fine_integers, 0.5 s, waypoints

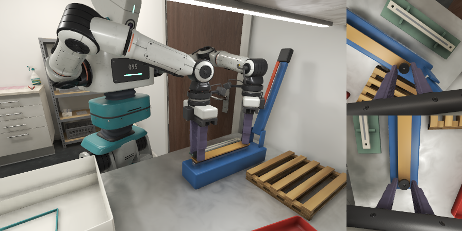R 517 -70 105, 1 0 -100, 85 -53 0, 36. L 609 134 107, 0 0 -100, -30 95 0, 36. Base. Camera 759 -511 398, -58 75 -31, 79 61 -1
51676,-7010,10501,27478,15173,83,3559,60859,13435,10651,-4821,31037,-34,3637,0,0,0

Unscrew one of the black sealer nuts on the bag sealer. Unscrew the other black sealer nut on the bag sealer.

51692,-7026,10553,24865,19169,88,1959,60837,13389,10596,-9477,29951,-30,2037,-10,6,-1
